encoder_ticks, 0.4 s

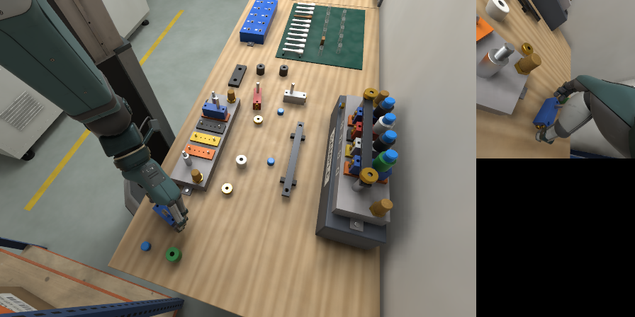R joints 18 81 116 -58 -29, 437 -128 32, 3 -32 -95, 100 8 0, 79, tips 15 0 124, 21 94 126, 4 94 125. Torso joints 884. Base. Camera 679 -115 524, -37 34 -86, 73 68 -5
2256,2969,3370,1387,1718,79,15,0,124,21,94,126,4,94,125,884,0,0,2048

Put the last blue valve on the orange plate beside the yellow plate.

2255,2981,3359,1386,1717,79,15,0,124,21,94,125,4,95,125,884,0,0,2048
